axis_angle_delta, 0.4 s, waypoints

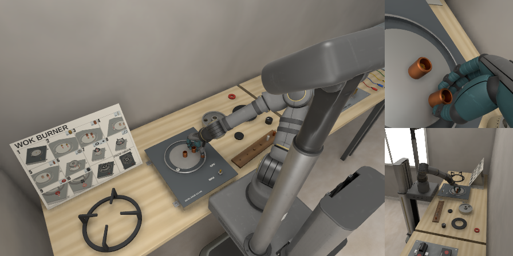R 420 86 70, 1 -1 -100, 97 26 0, 19, tips 10 24 105, 21 55 106, 6 55 105. Base. Camera -193 494 938, 59 -39 -71, -55 -83 -1

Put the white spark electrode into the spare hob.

position: 0.2 -2.0 1.8; rotation: 0.83 0.55 -0.02 0.8; gripper: 3.5; thumb: 0.2 -0.8 0.0; index: 0.0 0.8 0.0; middle: 0.0 0.8 0.0
base: 0.0 0.0 0.0
